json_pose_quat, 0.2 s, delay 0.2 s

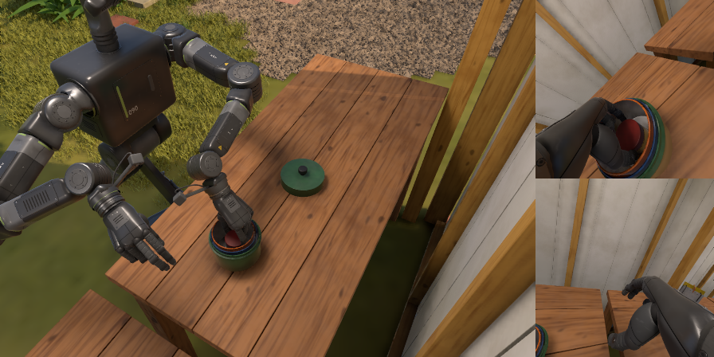R 488 -355 1087, 48 13 -87, 81 -45 38, 73, tips 15 3 124, 24 91 126, 6 91 125, -10 40 66, -22 39 60. L 518 -157 918, 2 -2 -100, -98 18 -2, 35, tips 12 -12 124, 16 -80 126, 6 -45 63, -10 -43 56, -22 -42 51. Base. Camera 932 -595 1792, -38 56 -73, 84 54 -3
{"right": {"position": [0.488, -0.355, 1.087], "rotation": [0.076, 0.814, 0.519, 0.248], "gripper": 0.073, "thumb": [0.015, 0.003, 0.124], "index": [0.024, 0.091, 0.126], "middle": [0.006, 0.091, 0.125], "ring": [-0.010, 0.040, 0.066], "little": [-0.022, 0.039, 0.060]}, "left": {"position": [0.518, -0.157, 0.918], "rotation": [0.000, -0.641, 0.767, -0.016], "gripper": 0.035, "thumb": [0.012, -0.012, 0.124], "index": [0.016, -0.080, 0.126], "middle": [0.006, -0.045, 0.063], "ring": [-0.010, -0.043, 0.056], "little": [-0.022, -0.042, 0.051]}, "base": [0.000, 0.000, 0.000]}

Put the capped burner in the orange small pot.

{"right": {"index": [0.024, 0.090, 0.126], "little": [-0.021, 0.039, 0.059]}, "left": {"position": [0.518, -0.158, 0.919], "rotation": [0.000, -0.641, 0.767, -0.015], "gripper": 0.041, "thumb": [0.013, -0.008, 0.124], "index": [0.016, -0.083, 0.126], "middle": [0.006, -0.044, 0.067], "ring": [-0.010, -0.042, 0.060], "little": [-0.022, -0.041, 0.054]}}
